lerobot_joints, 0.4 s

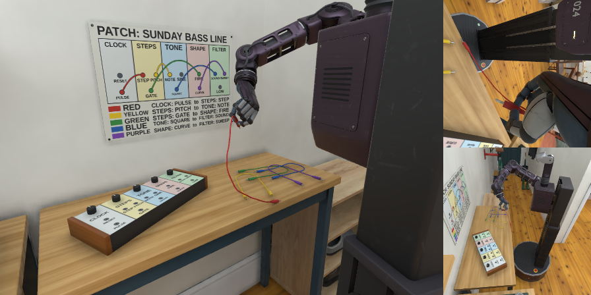R joints 118 1 -115 94 -22 60 24, 338 159 245, 2 61 -79, -89 -35 -30, 0, tips 15 29 90, 16 46 92, 6 37 52, -9 36 47, -18 35 43. Torso joints 651. Base. Camera -307 382 378, 92 -26 -28, -28 -96 -2
{"j1.pos": 117.8, "j2.pos": 0.9, "j3.pos": -115.4, "j4.pos": 94.0, "j5.pos": -21.6, "j6.pos": 60.2, "j7.pos": 24.2, "grip.pos": 1, "thumb_x.pos": 15.2, "thumb_y.pos": 28.7, "thumb_z.pos": 90.2, "index_x.pos": 16.1, "index_y.pos": 46.1, "index_z.pos": 92.2, "middle_x.pos": 5.6, "middle_y.pos": 37.4, "middle_z.pos": 52.4, "ring_x.pos": -8.7, "ring_y.pos": 35.9, "ring_z.pos": 46.8, "little_x.pos": -18.4, "little_y.pos": 35.5, "little_z.pos": 42.9, "t1.pos": 650.8, "forward.pos": 0.0, "left.pos": 0.0, "turn_left.pos": 0.0}

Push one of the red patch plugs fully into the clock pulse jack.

{"j1.pos": 113.1, "j2.pos": -1.6, "j3.pos": -115.2, "j4.pos": 83.7, "j5.pos": -13.1, "j6.pos": 58.5, "j7.pos": 34.1, "grip.pos": 0, "thumb_x.pos": 16.1, "thumb_y.pos": 34.6, "thumb_z.pos": 87.4, "index_x.pos": 16.9, "index_y.pos": 40.5, "index_z.pos": 89.1, "middle_x.pos": 5.6, "middle_y.pos": 37.4, "middle_z.pos": 52.4, "ring_x.pos": -8.5, "ring_y.pos": 35.8, "ring_z.pos": 47.3, "little_x.pos": -18.1, "little_y.pos": 35.6, "little_z.pos": 43.0, "t1.pos": 650.8, "forward.pos": 0.0, "left.pos": -0.2, "turn_left.pos": 0.0}
